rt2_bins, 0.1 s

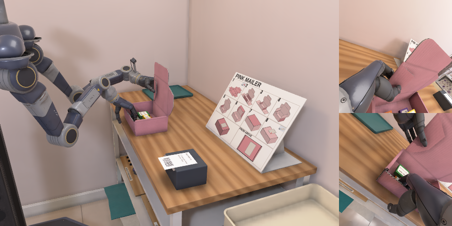R 474 106 868, -1 1 -100, 100 8 -1, 44, tips 15 17 124, 21 76 126, 4 76 126, -13 76 122, -28 79 109. L 652 132 996, -1 -94 -34, -100 1 0, 3, tips 16 -32 122, 20 -50 123, 4 -49 123, -13 -49 120, -28 -52 109. Base. Camera 241 -1146 1419, 33 87 -38, 94 -35 0

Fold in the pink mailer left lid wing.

0 128 128 128 128 128 128 126 128 128 128 128 128 128 128 128 128 128 128 128 128 128 128 128 128 128 128 128 128 255 128 126 127 128 130 127 128 129 128 128 128 128 128 128 128 128 128 128
